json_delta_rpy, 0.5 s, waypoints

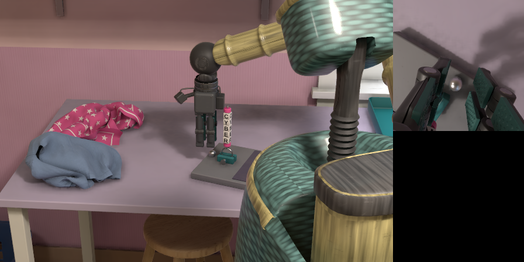R 783 -15 78, 0 0 -100, 90 -45 0, 30. Camera -774 502 870, 86 -27 -43, -30 -95 -1

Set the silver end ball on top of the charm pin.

{"arm": {"position": {"x": -0.4, "y": -0.8, "z": -35.2}, "rotation": {"roll": 0.4, "pitch": -0.1, "yaw": 0.4}}}
